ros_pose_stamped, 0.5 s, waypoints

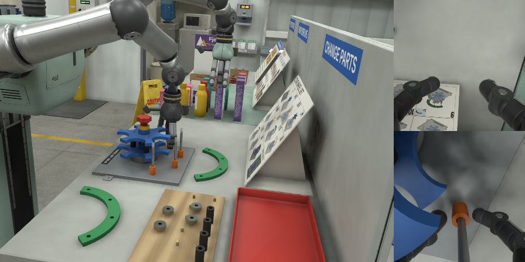R 450 108 37, -2 2 -100, -40 92 3, 26, tips 0 -22 145, 23 100 132, 0 21 147, -23 102 129. L 589 327 215, 0 -1 -100, 0 100 -1, 41, tips 0 30 145, 23 -102 129, 0 -28 146, -23 -100 131. Base. Camera 704 -1021 495, -13 93 -34, 98 16 6
right_pose: {position: {x: 0.4497, y: 0.1085, z: 0.0373}, orientation: {x: 0.205, y: -0.979, z: -0.012, w: 0.008}}
right_gripper: {position: 0.0259}
right_thumb: {thumb_x: 0.0000, thumb_y: -0.0222, thumb_z: 0.1449}
right_index: {index_x: 0.0230, index_y: 0.0996, index_z: 0.1319}
right_middle: {middle_x: 0.0000, middle_y: 0.0213, middle_z: 0.1467}
right_ring: {ring_x: -0.0230, ring_y: 0.1024, ring_z: 0.1294}
left_pose: {position: {x: 0.5886, y: 0.3270, z: 0.2146}, orientation: {x: 0.001, y: -1.000, z: 0.006, w: 0.000}}
left_gripper: {position: 0.0406}
left_thumb: {thumb_x: 0.0000, thumb_y: 0.0302, thumb_z: 0.1449}
left_index: {index_x: 0.0230, index_y: -0.1021, index_z: 0.1294}
left_middle: {middle_x: 0.0000, middle_y: -0.0281, middle_z: 0.1464}
left_ring: {ring_x: -0.0230, ring_y: -0.1005, ring_z: 0.1311}
base: {forward: 0.0000, left: 0.0000, turn_left: 0.000}

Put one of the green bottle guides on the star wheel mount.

right_pose: {position: {x: 0.4493, y: 0.1092, z: 0.1319}, orientation: {x: 0.205, y: -0.979, z: -0.012, w: 0.008}}
right_thumb: {thumb_x: 0.0000, thumb_y: -0.0224, thumb_z: 0.1449}
right_index: {index_x: 0.0230, index_y: 0.1038, index_z: 0.1277}
right_middle: {middle_x: 0.0000, middle_y: 0.0220, middle_z: 0.1467}
right_ring: {ring_x: -0.0230, ring_y: 0.1031, ring_z: 0.1282}
left_pose: {position: {x: 0.5885, y: 0.3272, z: 0.2146}, orientation: {x: 0.001, y: -1.000, z: 0.006, w: 0.000}}
left_gripper: {position: 0.0413}
left_thumb: {thumb_x: 0.0000, thumb_y: 0.0304, thumb_z: 0.1452}
left_index: {index_x: 0.0230, index_y: -0.1015, index_z: 0.1297}
left_middle: {middle_x: 0.0000, middle_y: -0.0284, middle_z: 0.1463}
left_ring: {ring_x: -0.0230, ring_y: -0.1036, ring_z: 0.1280}
